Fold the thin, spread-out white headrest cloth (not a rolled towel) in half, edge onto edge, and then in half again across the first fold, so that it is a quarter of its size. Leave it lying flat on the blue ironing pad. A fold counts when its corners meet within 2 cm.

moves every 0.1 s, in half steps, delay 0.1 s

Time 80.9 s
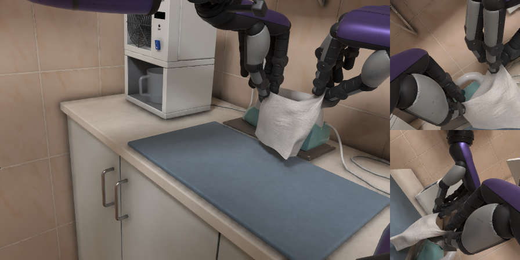C522 R576541420489577563432448552000t526569718i537592721m507588720r478588713l452592691e645489242 L549548442525594524433534434000t526431717i537407721m507412718r478412712l452409691e399496344

hold
hold
hold
hold
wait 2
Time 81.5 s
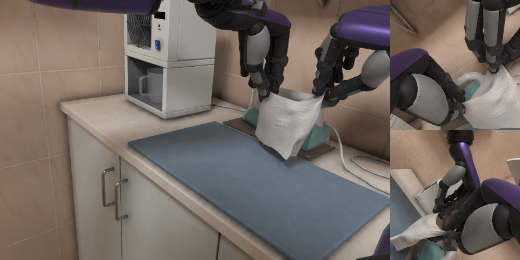C522 R576541420489577563432448552000t526569718i537592721m507588720r478588713l452592691e645489242 L549548442525594524433534434000t526431717i537407721m507412718r478412712l452409691e399496344

hold
hold
R491510489506500491500 L490512490503500500500
R483522480511500486500 L484524485504500499500
R473522474514500483500 L477526481504500496500
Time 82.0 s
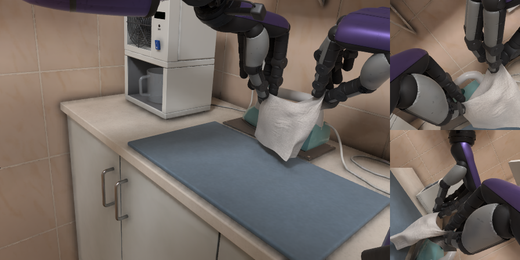C522 R575543419492576565430449551000t526569718i537592721m507588720r478588713l452592691e645489242 L548550442525594525433535434000t526431717i537407721m507412718r478412712l452409691e398496344

R468512469514500483500 L473518476504500496500
R466506467511500483500 L471516472
R464506465507498487500 L470512471501502499500
R467504468504498490500 L468512472500502497500
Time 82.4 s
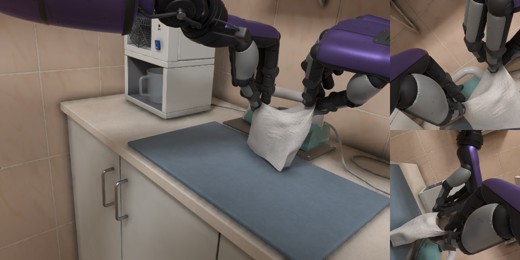C522 R569546414501568574425452545000t526569718i537592721m507588720r478588713l452592691e645483239 L543554438528591529435540435000t526431717i537407721m507412718r478412712l452409691e386497349

R468504467500498492500e471430536 L468512472499502499500
R460500461500500494500e465414536 L463512467499502499500
R451500455499500496500e462414536 L456508460501500499500
R451506453e460420539 L451512455501500499500
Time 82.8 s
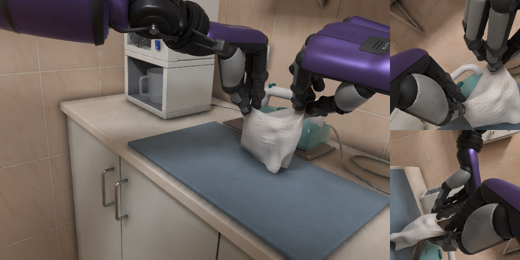C522 R561547407503564576423453543000t526569718i537592721m507588720r478588713l452592691e641469238 L536556432531589532437545437000t526431717i537407721m507412718r478412712l452409691e374499352

R451510453e460432542 L454520458
R453516457e465448544 L457526464497502503500
R457520461e470460549 L461528465497502503500
R461520465e477478547 L467528468497502503500
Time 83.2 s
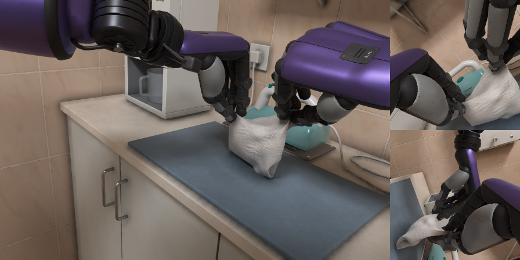C522 R551550398504565576423453543000t526569718i537592721m507588720r478588713l452592691e635455239 L526559423534588534438548438000t526431717i537407721m507412718r478412712l452409691e360504355

R470522471494498500500e484490543 L474528475497502503500
R481516479e491500538 L481522485
R491506492e496508533
Re499512530
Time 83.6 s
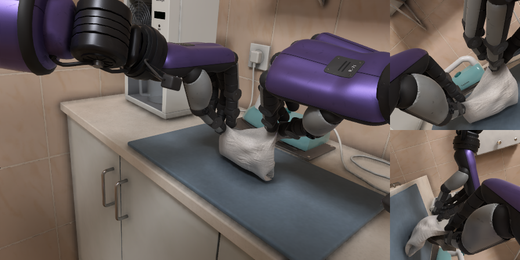C522 R546554393504566575423454544000t526569718i537592721m507588720r478588713l452592691e631450243 L521563419534587534438548438000t526431717i537407721m507412718r478412712l452409691e353508356

L500500497
hold
hold
hold
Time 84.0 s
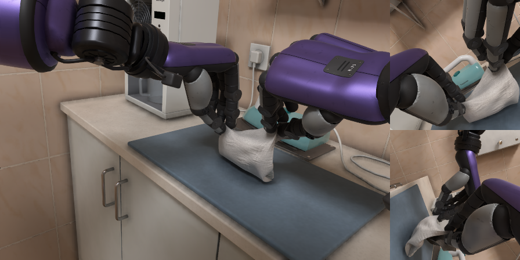C522 R545554393503567575422455544000t526569718i537592721m507588720r478588713l452592691e631450243 L521564419533588533437547438000t526431717i537407721m507412718r478412712l452409691e354507355

hold
hold
hold
hold
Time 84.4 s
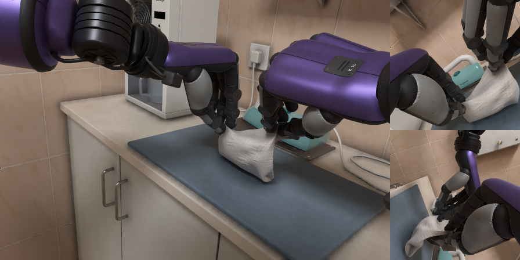C522 R545554393503567575422455544000t526569718i537592721m507588720r478588713l452592691e632451243 L521564419533588533437547438000t526431717i537407721m507412718r478412712l452409691e354507355

hold
hold
hold
hold
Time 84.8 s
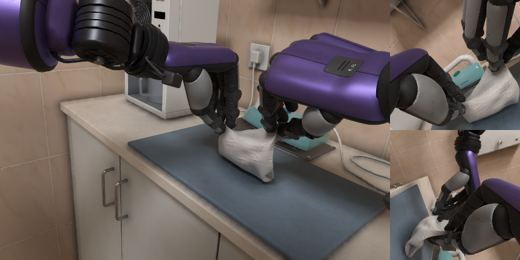C522 R545554393503567575422454544000t526569718i537592721m507588720r478588713l452592691e632451243 L521564419533588533437547438000t526431717i537407721m507412718r478412712l452409691e354507355

hold
R490506487499502501500 L493506493501500499500
R477516481 L484516488503500497500
R466526475497500500500 L477526486503500497500
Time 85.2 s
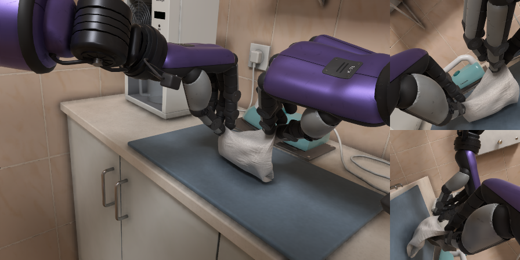C522 R544556392503567574423454545000t526569718i537592721m507588720r478588713l452592691e631450243 L521565419534588533437547438000t526431717i537407721m507412718r478412712l452409691e353507355

R466530475496500501500 L474530486503500497500
R468536475494500503500 L477532483
R470540476493500504500e488514561 L476534485501500501500
R470542479492500506500e494522558 L477534486
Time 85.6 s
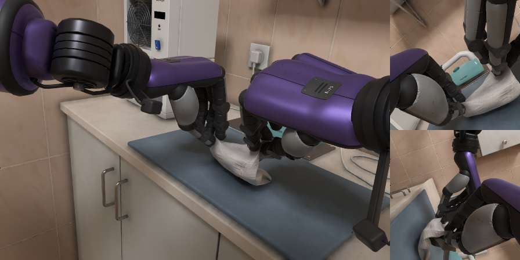C522 R537563387502570572424454547000t526569718i537592721m507587720r478588713l452592691e627447251 L515571416536586536439550439000t526431717i537407721m507412718r478412712l452409691e347515356

R476542482490500507500e498530554 L477534486
R481540485489500509500 L479532490
R486536489487500510500 L483526489
R490528493489500511500 L486522489
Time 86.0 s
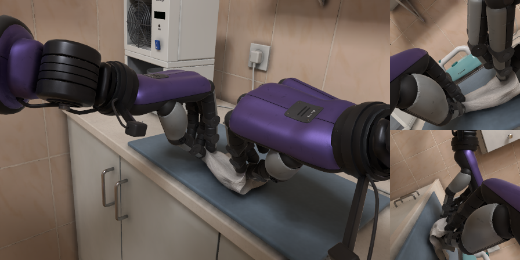C522 R531573384499575566427454551000t526569718i537592721m507587720r478588713l452592691e626450258 L511578414535586536439551439000t526431717i537407721m507412718r478412712l452409691e342520355

R496520496490500510500 L487516493
R499510496
R499498496497498503500
hold
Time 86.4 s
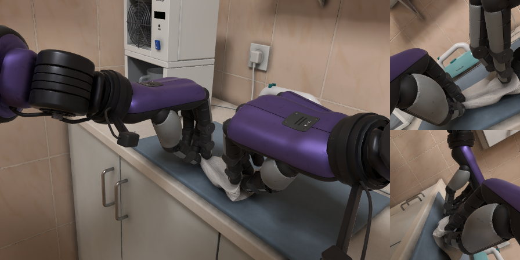C522 R530578383495579562430453554000t526569718i537592721m507587720r478588713l452592691e627454261 L509581413535587536438550439000t526431717i537407721m507412718r478412712l452409691e339523355

R501496499500500500500
R501498499
R500498497
hold
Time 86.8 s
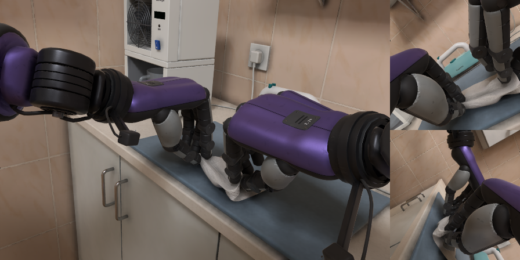C522 R530578383495579561430453554000t526569718i537592721m507587720r478588713l452592691e628454260 L509581413535587535438550439000t526431717i537407721m507412718r478412712l452409691e340522355

L500498497
R506496503
R513496510500498500500 L500500497501500499500
R521494515
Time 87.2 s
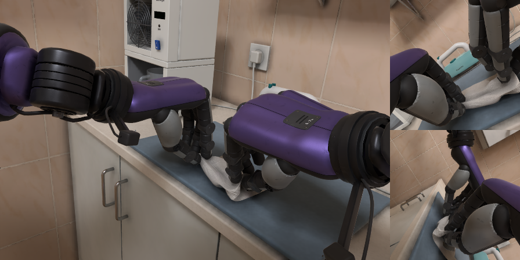C522 R531577384495579561430453554000t526569718i537592721m507587720r478588713l452592691e628454260 L509581413535587535438550439000t526431717i537407721m507412718r478412712l452409691e340522355

R526494519500498500500 L503500497500500497500
R526494522 L503500500501500496500
R526496522
R522498521499498501500e516542510 L501502499501500499500
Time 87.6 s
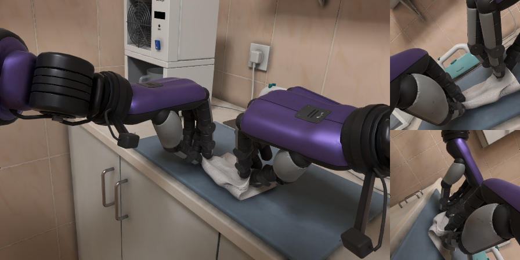C522 R536577389494579561429454553000t526569718i537592721m507588720r478588713l452592691e631457257 L509581413537586536439552439000t526431717i537407721m507412718r478412712l452409691e339524355

R520498517e519550510 L503500497501500499500
R519498512500500503500e514542511 L503500497501500499500
R511496508500500503500 L501498499
R506498503
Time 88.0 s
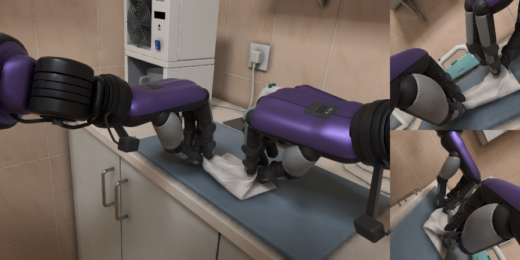C522 R540577393492580559429454553000t526569718i537592721m507588720r478588713l452592691e635464254 L510581413538585537440553440000t526431717i537407721m507412718r478412712l452409691e339526354

R501496501501500501500
hold
hold
R500498494
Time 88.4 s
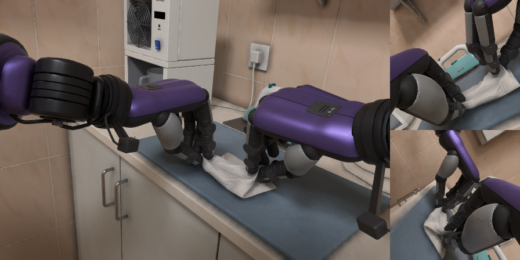C522 R540577394491580559429454553000t526569718i537592721m507588720r478588713l452592691e636466254 L510581413538585537440553440000t526431717i537407721m507412718r478412712l452409691e339526354

Ll500499500
L501498499t502484494i499510495m500499499r500495501l499495500
Lt501500499i500491501m500489501r500488500l501491500
Lt500510501i500486501m500485501r501490499l500489500
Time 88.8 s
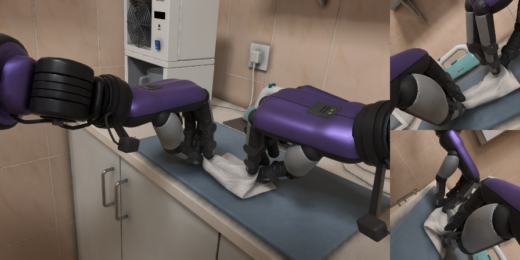C522 R540577393492580559429453553000t526569718i537592721m507588720r478588713l452592691e636466254 L510581413538585537440553440000t526430717i537406721m507410718r478409713l452406691e339526354

Lt500514502i500484501m500484502r500489499l500486500
Li500492499m500491501r500491501
Li500500498m500497500
Lt500501500
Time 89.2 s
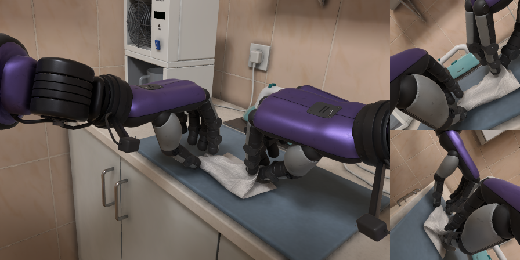C522 R540577393492580559429453553000t526569718i537592721m507588720r478588713l452592691e636466254 L510581413538585537440553440024t526442718i537391721m507393720r478395713l452390691e339526354

Li500502499
hold
hold
hold
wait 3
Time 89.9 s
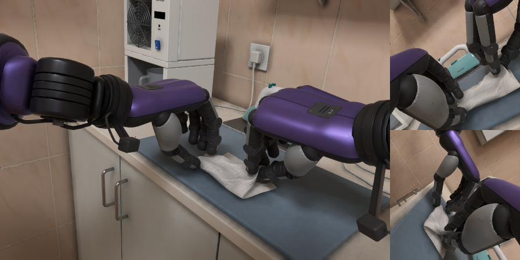C522 R540577393492580559429453553000t526569718i537592721m507588720r478588713l452592691e636466254 L510581413538585537440553440022t526442718i537394719m507394719r479394713l452390691e339526354

hold
L490478493501500501500
L484456490500500503500
L489436506493500510500
L502432527483500517500
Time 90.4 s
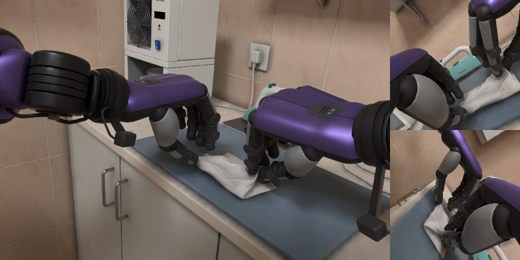C522 R540577394491580559429453553000t526569718i537592721m507588720r478588713l452592691e636466254 L508577413537585537440553440022t526442718i537394719m507394719r479394713l452390691e338523355

L513438544479498522500
L522454549479496522500e583406497
L529466556481496520500e599440493
L535476562483496517500e614468491
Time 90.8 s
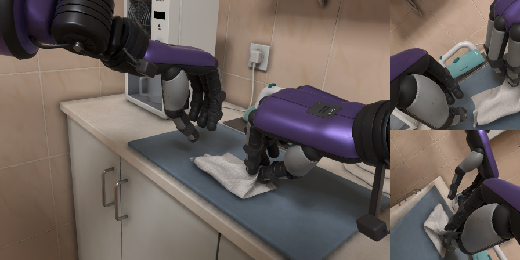C522 R540577393492580559429454553000t526569718i537592721m507588720r478588713l452592691e636466254 L510567420524594524434534433023t526443718i537394719m507394719r479393713l452390691e349499355

L541484562487496513500e614500488
L540488556492494511500e619520484
L535490548497494509500
L530494538501496504500
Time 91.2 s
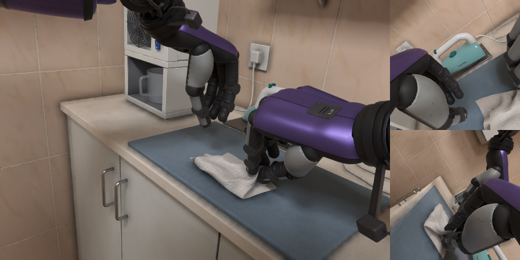C522 R540577394492580559429453553000t526569718i537592721m507588720r478588713l452592691e636466254 L517564432510599508431512429023t526443718i537394719m507394719r479393713l452390691e373493352

L517498522506496500500
L506500508
hold
hold
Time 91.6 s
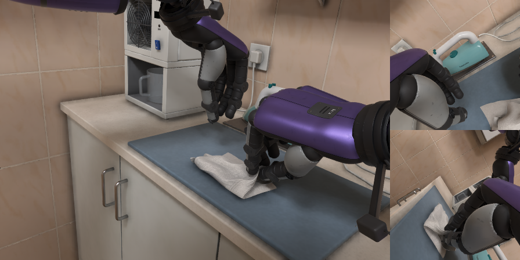C522 R540577394492580559429453553000t526569718i537592721m507588720r478588713l452592691e636466254 L521564438506600506431508428023t526443718i537394719m507394719r479393713l452390691e385494349

hold
L500506480499502501500t500501500i500499500m500498500r500498500l500498500
L498512465499504504500t500506500i500494500m500494500r500494500l500494500
L501522450496506507500
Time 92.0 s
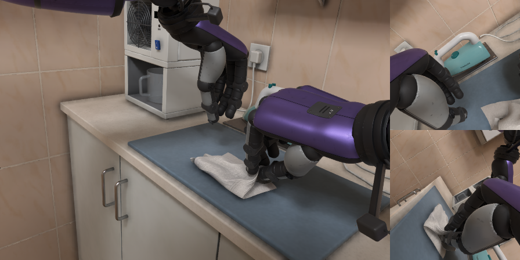C522 R540577394492580559429453553000t526569718i537592721m507588720r478588713l452592691e636466254 L521564437507599508431510428023t526443718i537394719m507394719r478393713l452389691e383494349

L501530445494508509500
L503540448492510511500
L504546453490512513500
L504546467489510511500
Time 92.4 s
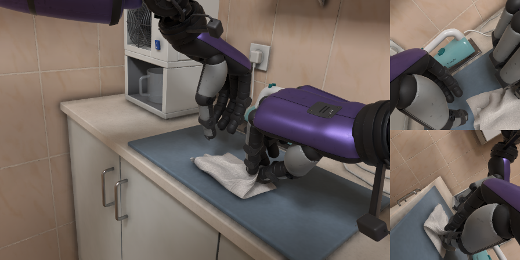C522 R540577393491580559429453553000t526569718i537592721m507588720r478588713l452592691e636466254 L521571426501600505427504432034t526448718i537388719m507388719r478388713l452384691e382495350

L503542480493506507500
L498534490
L498524493
L500508497500500500500
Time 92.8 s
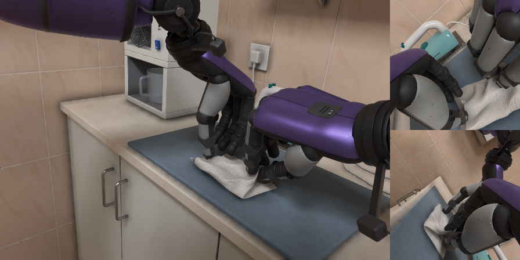C522 R540577393492580559429453553000t526569718i537592721m507588720r478588713l452592691e636466254 L521581421495600499423496436034t526449718i537388719m507388719r478388713l452384691e387500349

L500500497
hold
Lt501499499
hold
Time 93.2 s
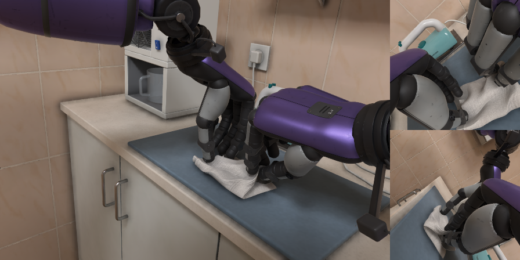C522 R540577393492580559429453553000t526569718i537592721m507588720r478588713l452592691e636466254 L521583421495600499423496436034t526448718i537388719m507388719r478388713l452384691e387501349

hold
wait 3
L499500496t500500501
hold
hold
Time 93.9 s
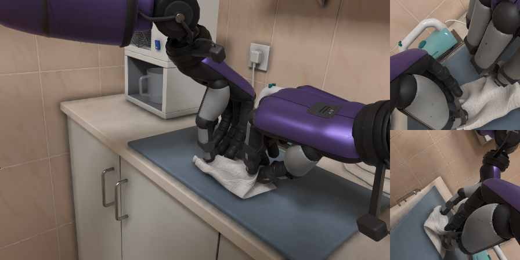C522 R540577393492580559429453553000t526569718i537592721m507588720r478588713l452592691e636466254 L521583421495600499423496436034t526448718i537388719m507388719r478388713l452384691e387501349

hold
L500498497
Lt501501500
hold
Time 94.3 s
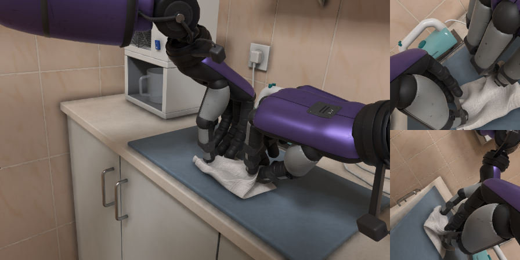C522 R540577393492580559429453553000t526569718i537592721m507588720r478588713l452592691e636466254 L521583421495600499423496436034t526448718i537388719m507388719r478388713l452384691e387501349

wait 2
Lt500494500i500504500m500505500r500506500l500506500
L496498496
L493498493501500499500t500494500i500505500m500505500r500506500l500506500
L493498493t500494499i500505500m500505500r500506500l500506500
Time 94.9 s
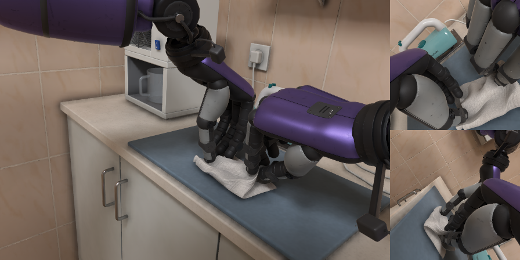C522 R540577393491580559429453553000t526569718i537592721m507588720r478588713l452592691e636466254 L521583421495600499423496436026t527444718i537391719m507393719r478393713l452389691e387501349

L494498494501500499500t499495500i500505500m500505500r500506500l500506500
L496498493t499495500i500505500m500505500r500506500l500506500
L496498493501500499500t499496500i500505500m500505500r500506499l500506500
L494498494t500495500i500505500m500505500r500506500l500506500
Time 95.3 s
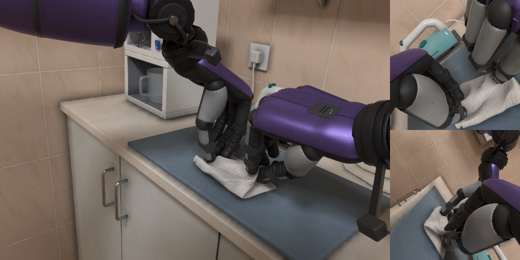C522 R540577393491580559429453553000t526569718i537592721m507588720r478588713l452592691e636466254 L520583420496600500423498436014t526438718i537398719m507399719r478400713l451397691e383501350

L491500494t500495500i500505500m500505500r500505500l500506500
L493500493500500497500t500495500i500505500m500505500r500505500l500506500
L494498494t500494500i500506500m500505500r500506500l501506500
L493500493t500494500i500506500m500505500r500505500
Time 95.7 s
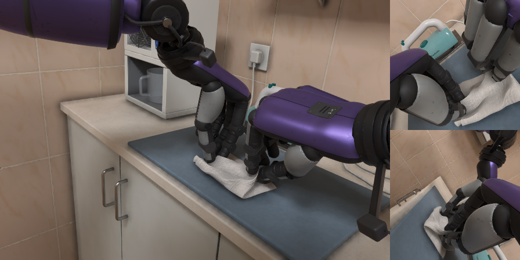C522 R540577393491580559429453553000t526569718i537592721m507588720r478588713l452592691e636466254 L519583420498600501424499436003t527433718i537403720m507405719r478407713l451405691e380500351

L494500494500500500500t500493499i500507499m500505500
Lt500492499i500509499m500505500
L499500496t501491497i499507498m500501499r500501500
Lt502481494i498512496m500503498
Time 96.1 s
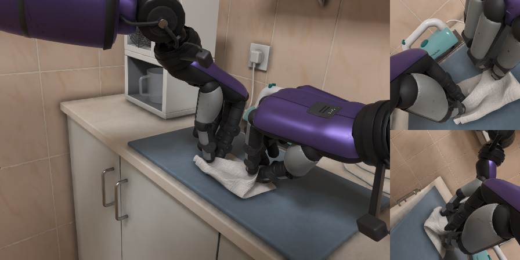C522 R540577393492580559429453553000t526569718i537592721m507588720r478588713l452592691e636466254 L518583419498600501424500435000t526429719i538407721m507411719r478411713l452408691e379500351

Lt503473490i498516493m501506497
Lt504472490i499513494
hold
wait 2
L499492496503500497500
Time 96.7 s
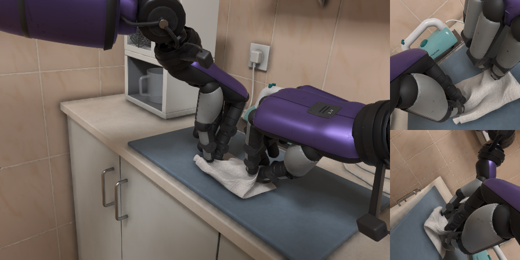C522 R540577393492580559429453553000t526569718i537592721m507588720r478588713l452592691e636466254 L518583419498600501424499436000t524427718i537412720m507413718r478412713l452408691e379500351

L499486496506500494500
L499478496507500490500e480528506
L499474496510500487500e469542509
L497474497511500486500e466542509
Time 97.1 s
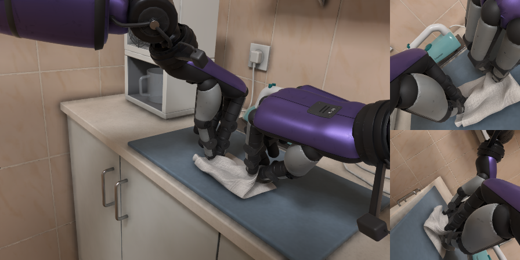C522 R540577393491580559429453553000t526569718i537592721m507588720r478588713l452592691e636466254 L518580419504600506424507435000t524427718i537412720m507413718r478412713l452408691e374500352

L499478496510500484500
L500482497508500486500
R500498497 L500486497507500487500
L500492497504502490500
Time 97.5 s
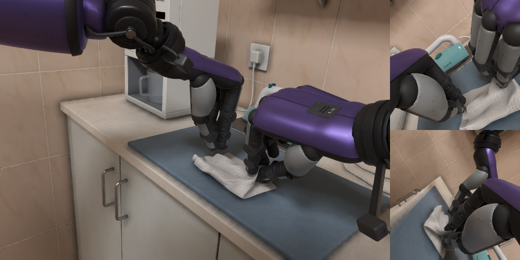C522 R540577393491580559429453553000t526569718i537592721m507588720r478588713l452592691e636466254 L519575420515598515426521436000t524427718i537412720m507413718r478412713l452408691e364504354

L499496499503502494500
L499498496501500496500t502500500i500497500m500496501r500496500l500497500
Lt502501500i500496500m499496501
Li500496500
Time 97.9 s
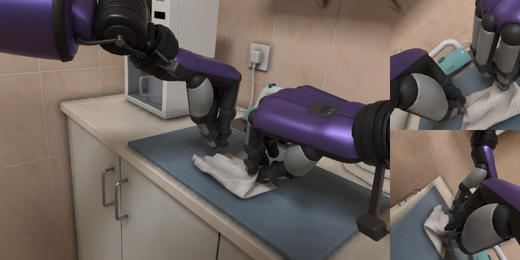C522 R540577394491580559429453553000t526569718i537592721m507588720r478588713l452592691e636466254 L519574420520596518427527437000t524429718i537412720m507411719r478410713l452406691e360506355

Lt502499499i501496500
L500498497i501496500
Lt501497499i501496500
Li500496500
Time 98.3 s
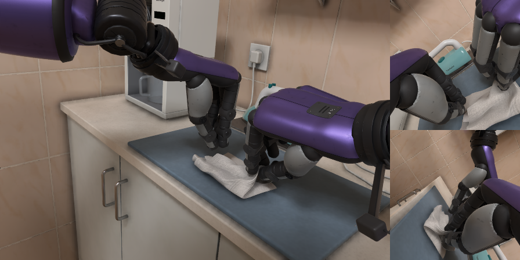C522 R540577394492580559429453553000t526569718i537592721m507588720r478588713l452592691e636466254 L519574420520596517427526437000t524431718i537413719m507409719r478408713l452405691e360506355

Li500495500
hold
hold
Lt502496498i500501499m501501499
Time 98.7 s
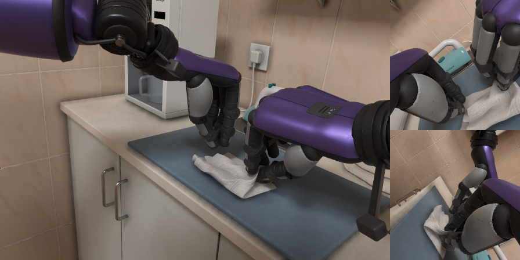C522 R540577394492580559429453553000t526569718i537592721m507588720r478588713l452592691e636466254 L519574420520596517427526437000t524429717i537408720m507409719r478408713l452405691e360506355

L500498497t502490496i500506498m501503498
L503500497499500504500t502496498i500501499m500498499r499496500l499496500
L506500494494500509500t501511501i501484503m500487502r500489500l500490500
L510500493492500511500t501518501i501479501m500479501r500481500l500486500
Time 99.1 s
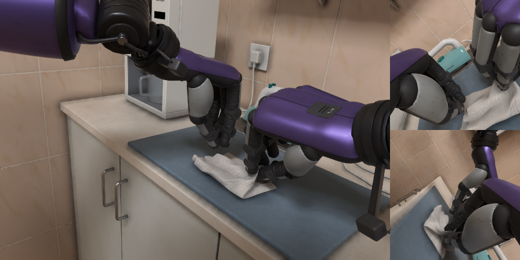C522 R540577394492580559429453553000t526569718i537592721m507588720r478588713l452592691e636466254 L519575420518597516426524437000t525427716i538407719m507408718r478406713l452403691e361505355

L513498493490502513500t500524501i499483500m500481500r501488499l498482500
L513500493492502514500i499489499m500489500r500488500l501489500
L514498491492500514500i499495499m500495500l500492500
L514500491493498513500
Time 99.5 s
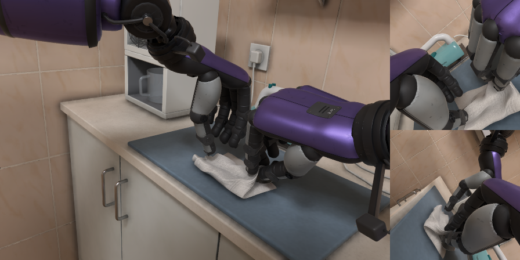C522 R540577394492580559429453553000t526569718i537592721m507588720r478588713l452592691e636466254 L521575418508599507423511437038t525450717i537385720m507386719r478388713l452384691e371502353

L513500493493500513500
L510502493495500511500t501499501i500501500
L508502494496500510500
L507506493497500506500
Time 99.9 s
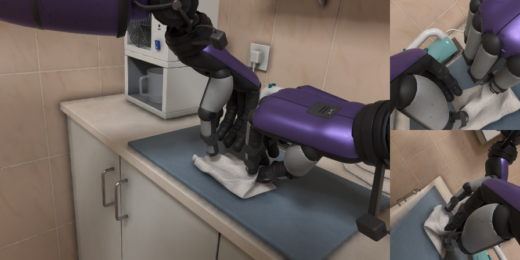C522 R540577394492580559429454553000t526569718i537592721m507588720r478588713l452592691e636466254 L524576417498600500423498437040t526451718i537385719m507385719r478385713l452382691e383500350

L503512494499498504500
L500518497
L499518499
L500516497
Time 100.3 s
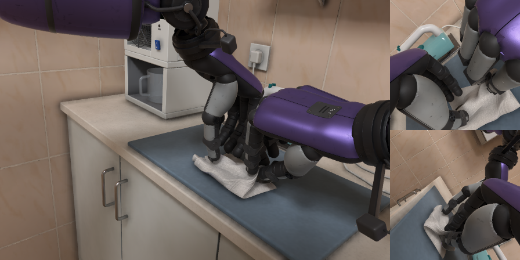C522 R540577394492580559429453553000t526569718i537592721m507588720r478588713l452592691e636466254 L524580416494600498423494436039t526450718i537385719m507385719r478385713l452382691e389501349

L500510497
L500504497
hold
hold
